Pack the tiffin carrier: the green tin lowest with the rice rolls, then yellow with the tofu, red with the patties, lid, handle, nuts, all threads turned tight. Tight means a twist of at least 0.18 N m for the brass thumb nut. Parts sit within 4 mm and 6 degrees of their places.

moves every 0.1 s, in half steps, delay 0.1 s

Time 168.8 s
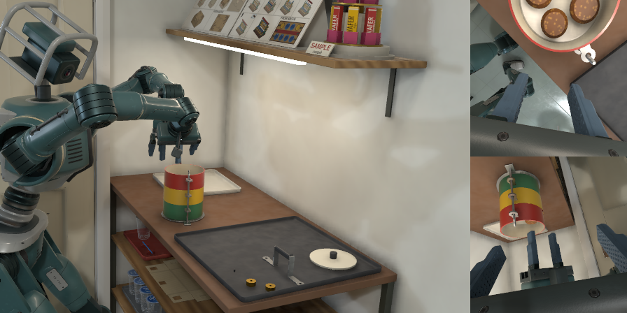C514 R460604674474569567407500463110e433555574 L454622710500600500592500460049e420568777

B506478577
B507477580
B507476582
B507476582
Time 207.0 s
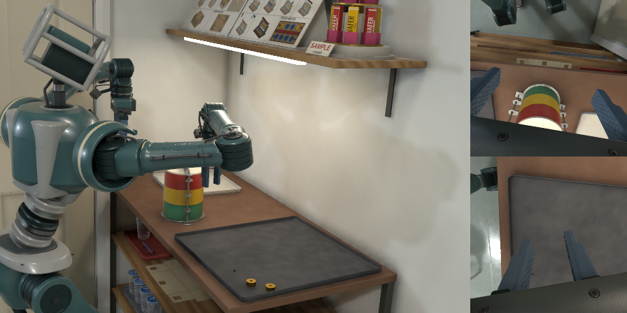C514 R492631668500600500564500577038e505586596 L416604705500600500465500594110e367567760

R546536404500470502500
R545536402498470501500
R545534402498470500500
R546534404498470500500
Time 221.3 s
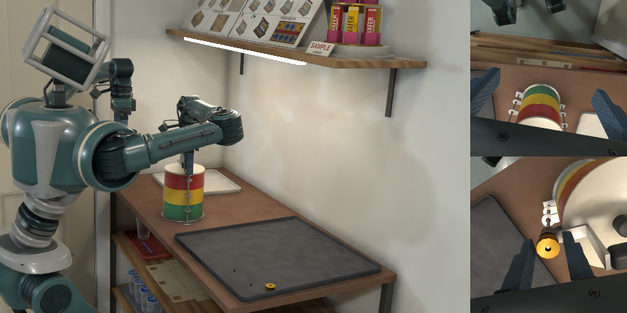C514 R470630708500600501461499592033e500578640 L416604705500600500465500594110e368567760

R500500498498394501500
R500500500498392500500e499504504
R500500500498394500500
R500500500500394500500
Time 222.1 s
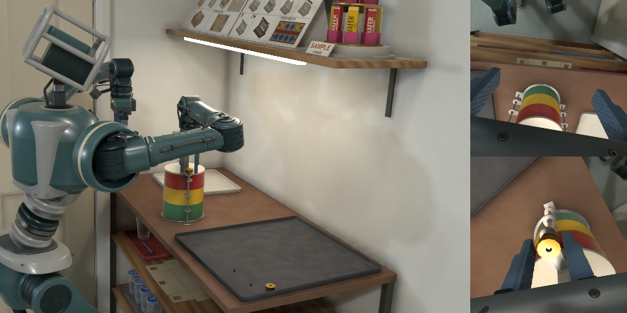C514 R471630708500600500400500491033e500582640 L416604705500600500465500594110e368567760

hold
R500500500500500500467
hold
hold
hold
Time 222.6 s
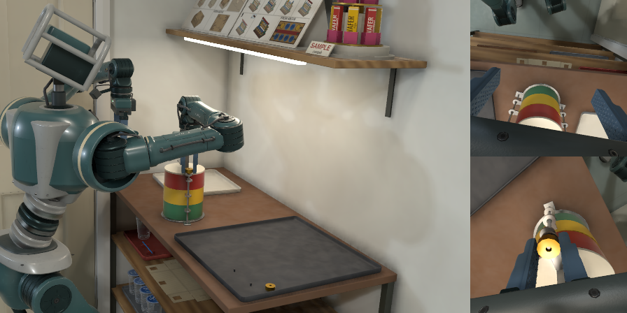C514 R471630708500600500400500491025e500582640 L416604705500600500465500594110e368567760

R500500500502508500500
R500500500502546500500
R500500500500588500500
R500500500500610500500e499486498
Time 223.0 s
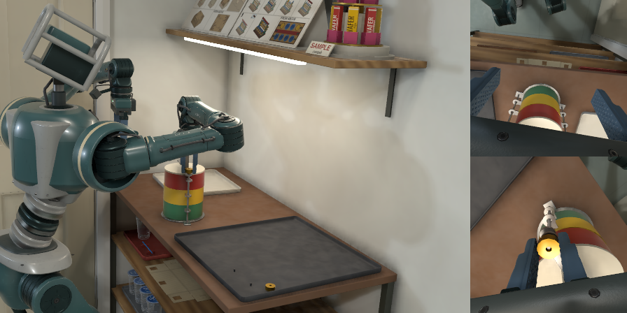C514 R471630708500600500403500523025e500582640 L416604705500600500465500594110e368567760

R500500500502614499500
R500500500502614499500
R500500500502612500500e496484499
R500500500500612500500
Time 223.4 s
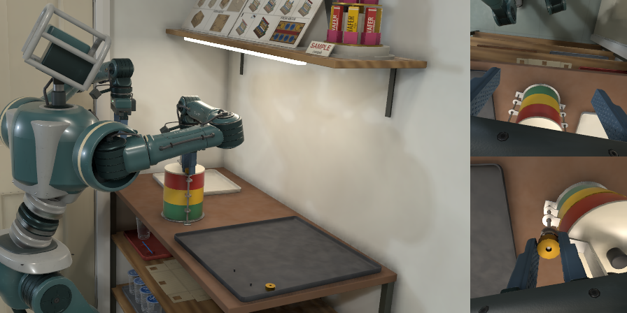C514 R471630708500600500452500588025e500578639 L416604705500600500465500594110e368567760

R500500500500612500500
R502500499502614499500
R502500499502612499500
R502500499500614498500e497482497
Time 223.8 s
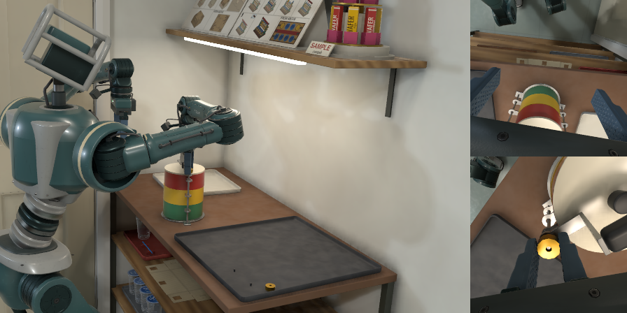C514 R471630708500600500533500594024e499576639 L416604705500600500465500594110e367567760

R500500498500614498500
R500500498500614498500
R500500498502614499500e495482497
R501500496502612499500
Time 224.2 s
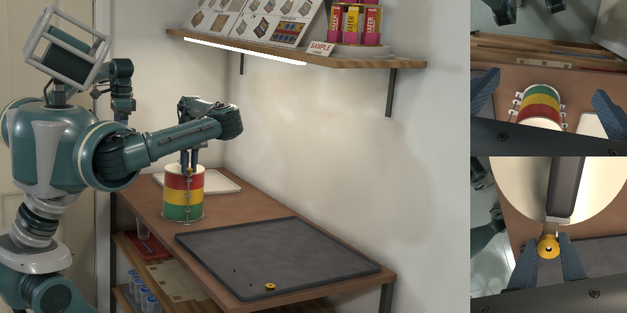C514 R471630708499600500592500539024e498572639 L416604705500600500465500594110e368567760

R501500496500614498500
R501500496500614498500e492476500
R501502496500612498500
R501502496500614500500
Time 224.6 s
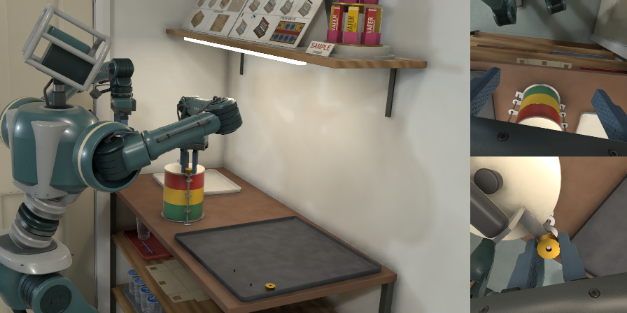C514 R471630708500600501590501457024e497568638 L416604705500600500465500594110e368567760

R501502496500614500500
R501502496500614500500
R501502496500614500500e487474501
R501502496500614500500
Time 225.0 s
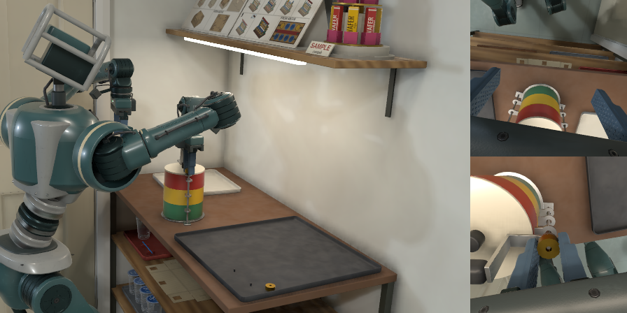C514 R471630708499600501528501404024e495564638 L416604705500600500465500594110e368567760

R501502496500612498500
R501502496500612498500
R501502496500604500510
R501502496500568500509
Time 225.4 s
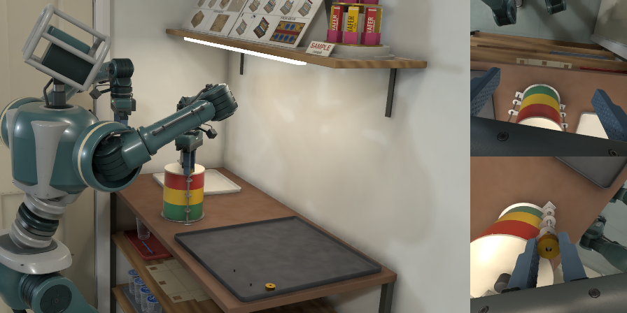C514 R471630708500600501450501413026e493560638 L416604705500600500465500594110e368567760

hold
hold
R500500502498492500500
R500500502498454500500
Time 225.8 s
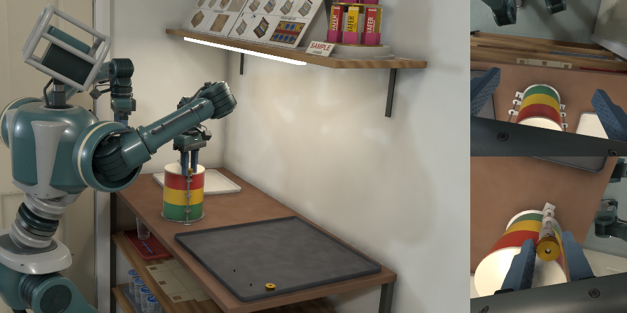C514 R471630708500600500442500418033e493559639 L416604705500600500465500594110e368567760

R498500500500412502500
R500500500500390502500e511518497
R500500500498386500500
R500500500498386500500
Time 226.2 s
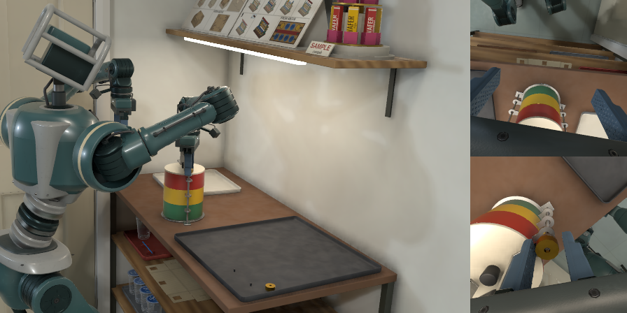C514 R471630708500600500511500401033e495563639 L416604705500600500465500594110e368567760

R500500500500388502500
R500500500500386502500
R500500500498386500500
R500500502500388500500
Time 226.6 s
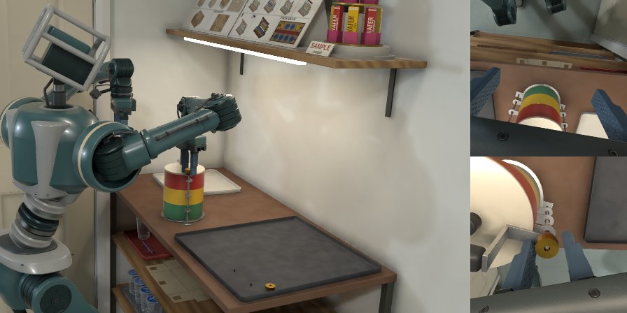C514 R471630708500600500582500442033e497568639 L416604705500600500465500594110e368567760

R500500500500388502500e506514499
R500500500498386501500
R500500500498386500500
R500500500500388500500
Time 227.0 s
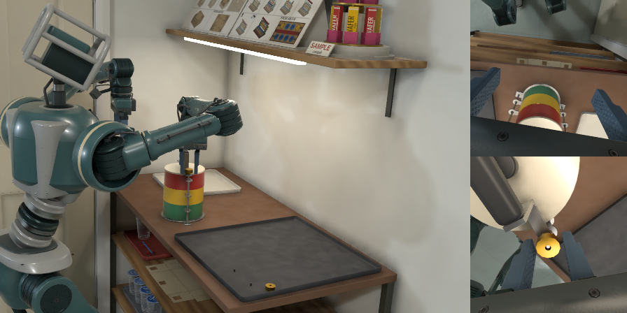C514 R471630708500600500598500522033e498572639 L416604705500600500465500594110e368567760

R500500500500388502500
R500500500498388501500
R500500500498388500500
R500500502500386500500e502508500
